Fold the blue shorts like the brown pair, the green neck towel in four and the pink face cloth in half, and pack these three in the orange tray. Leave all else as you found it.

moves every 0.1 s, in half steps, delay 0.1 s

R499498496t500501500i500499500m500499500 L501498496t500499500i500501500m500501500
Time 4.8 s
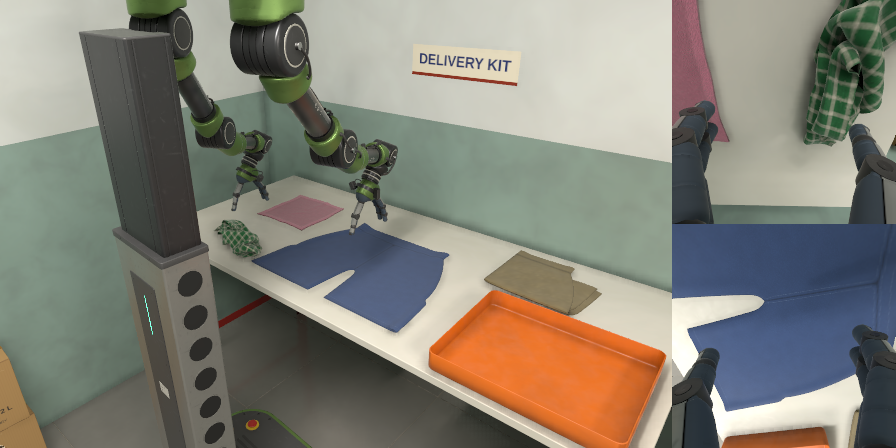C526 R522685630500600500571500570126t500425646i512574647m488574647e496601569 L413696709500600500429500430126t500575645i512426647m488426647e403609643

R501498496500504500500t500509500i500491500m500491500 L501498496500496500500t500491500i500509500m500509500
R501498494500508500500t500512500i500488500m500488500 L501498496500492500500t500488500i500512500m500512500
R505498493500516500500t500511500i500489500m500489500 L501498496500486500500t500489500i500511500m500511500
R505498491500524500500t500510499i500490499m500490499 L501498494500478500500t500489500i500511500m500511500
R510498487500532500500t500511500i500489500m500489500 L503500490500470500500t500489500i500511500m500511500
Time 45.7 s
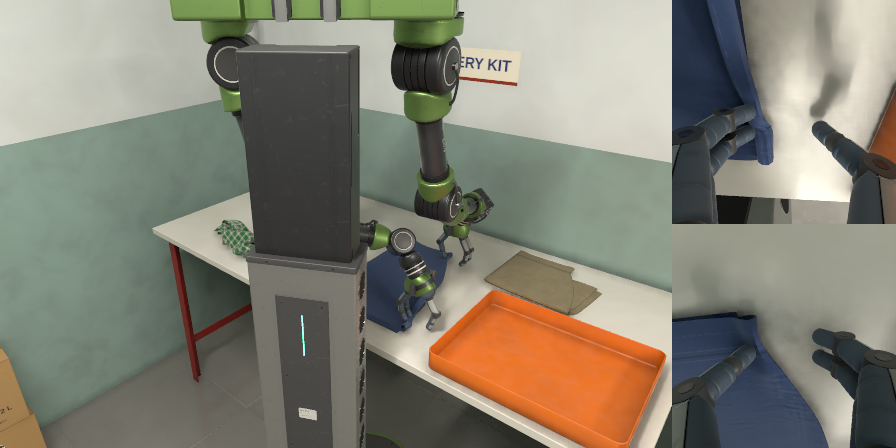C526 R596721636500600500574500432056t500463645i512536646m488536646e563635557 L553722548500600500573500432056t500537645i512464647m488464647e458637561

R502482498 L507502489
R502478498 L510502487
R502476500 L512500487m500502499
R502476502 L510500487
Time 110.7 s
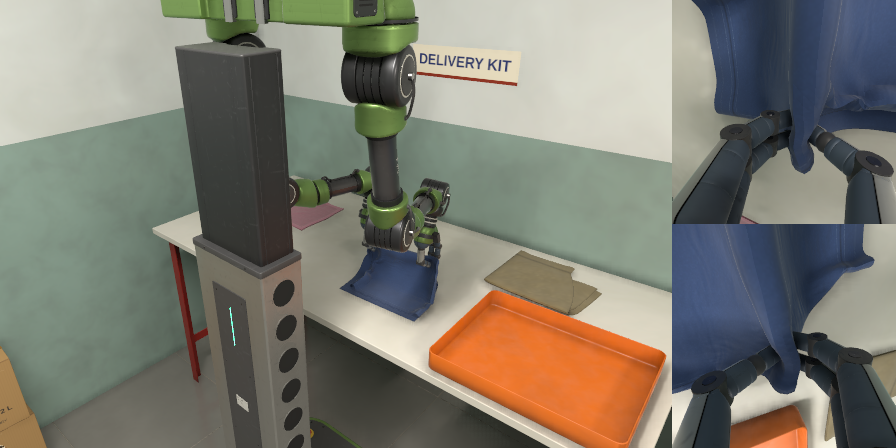C526 R569703599521595524562468572004t500489641i512511645m488510646e528637522 L531702632522595524438533429002t500525643i512505644m488505644e454638589

R516432518518500484500 L516430520518500482500
R519430523516500484500 L517432522518500484500
R519432525516500486500i500484493 L519432523516500486500
R523434525516500486500 L523434525516500486500
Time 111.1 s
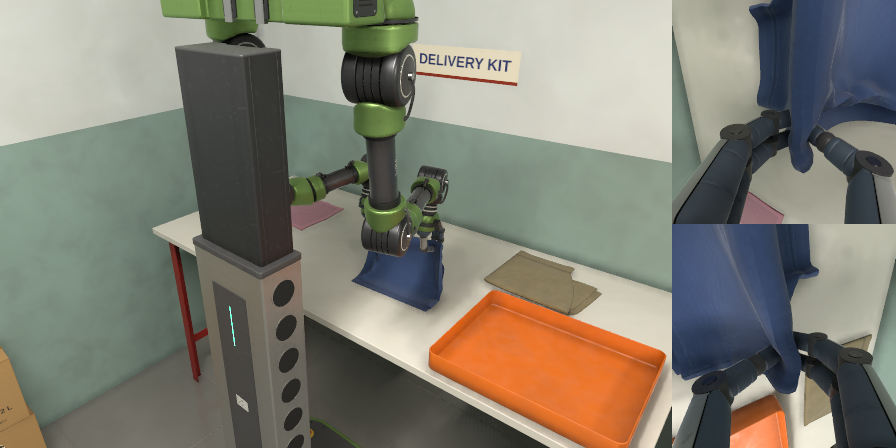C526 R572691603530589534558454567004t500490641i512511645m488510647e526638519 L534691636531589535442546433002t500525643i512505644m488505644e451638587

R525436527516500486500 L525436527516500486500
R526438530516500486500t500518491 L526438530516500486500
R530440534514500488500 L528440532514500488500
R532444536511500489500m500478489 L532444536511500491500
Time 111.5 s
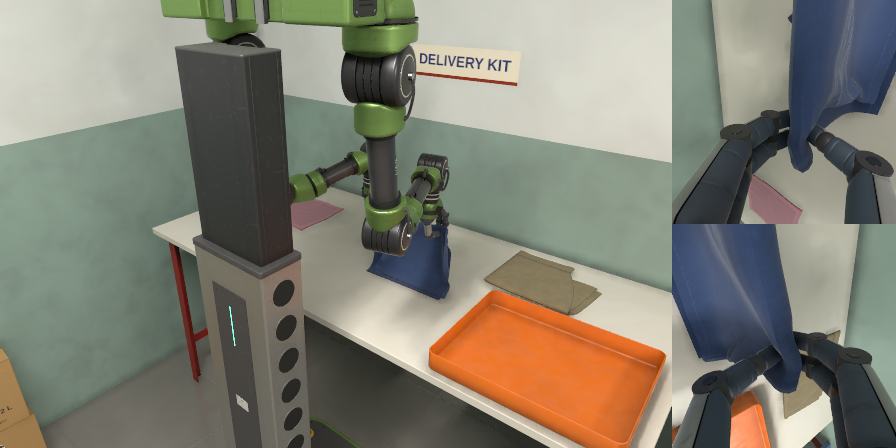C526 R577680608537583542554444563004t500490641i512511645m488510647e527638519 L538680641538582542446557438002t500525643i512505644m488505644e452638587

R537448539511500491500 L535448539511500491500
R537454541509500493500 L537452543509500493500
R537460539509500493500 L535460539509500493500
R532468534507500495500 L532466536507500495500
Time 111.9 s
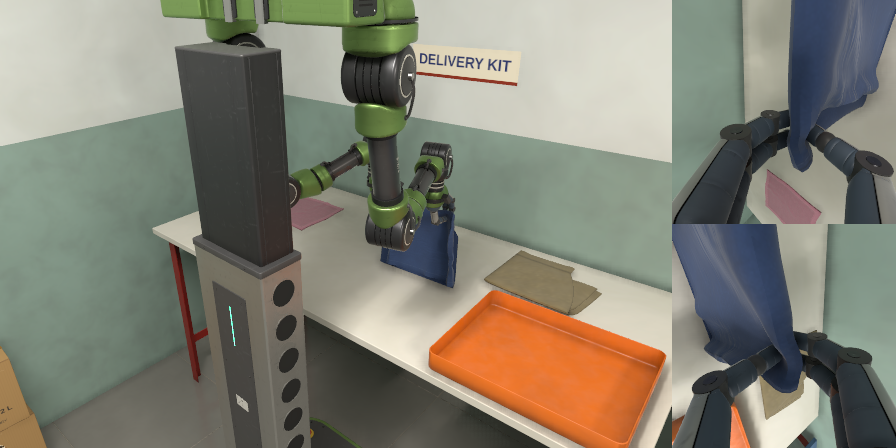C526 R583671615541578548551437559004t500490641i512511645m488510647e529637524 L544671647542577548449563442002t500525643i512505644m488505644e456637590

R525476527505500495500 L525476527
R518480520 L518482520504500497500
R509488511 L509488511
R503494504502500498500
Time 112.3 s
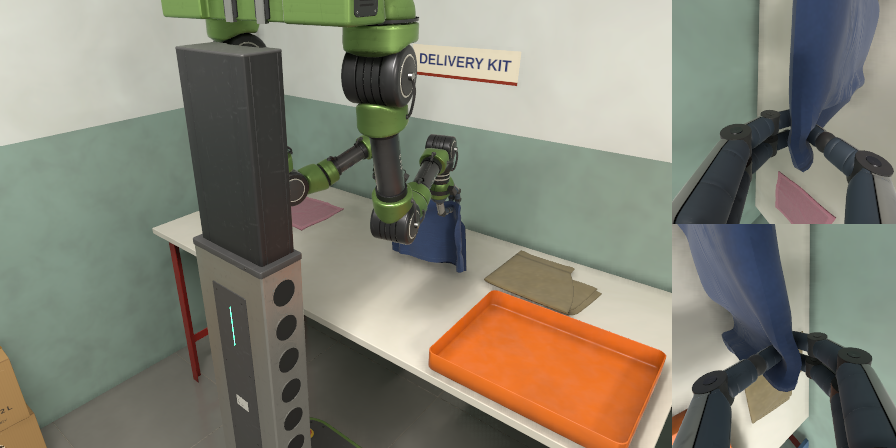C526 R588666621543575550549434557004t500490641i512511645m488510647e532635529 L550666653544575550451566444002t500525643i512505644m488505644e461635593

hold
hold
L498498498
hold
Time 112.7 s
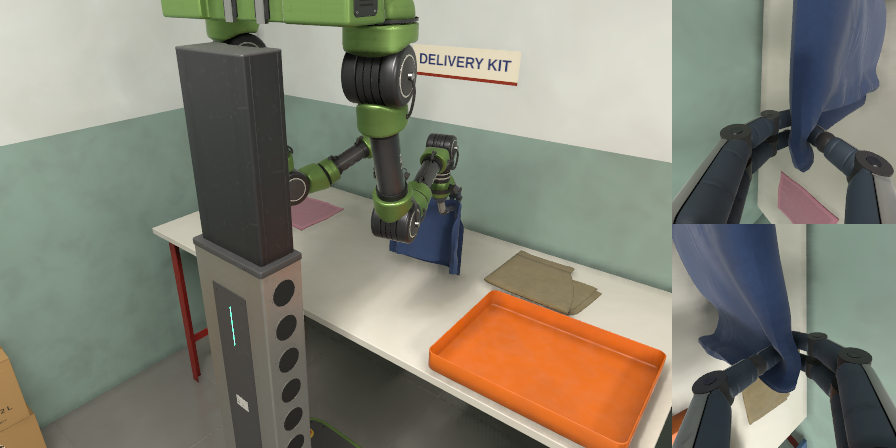C526 R589666621544575550549433556003t500490641i512511645m488510647e533635530 L550666654544574550451567444002t500525643i512505644m488505644e462635594

R498498498
hold
hold
hold
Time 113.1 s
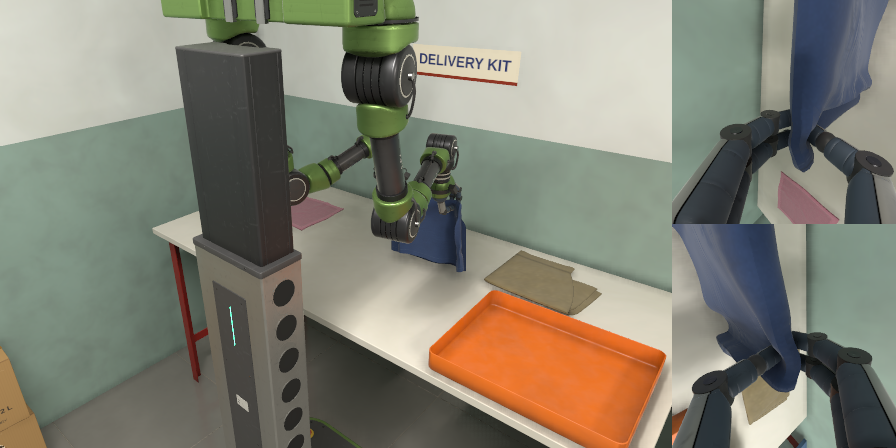C526 R589666621544574550549433556003t500490641i512511645m488510647e533635530 L550666654544574550451567444002t500524643i512505644m488505644e462635594

hold
hold
hold
hold
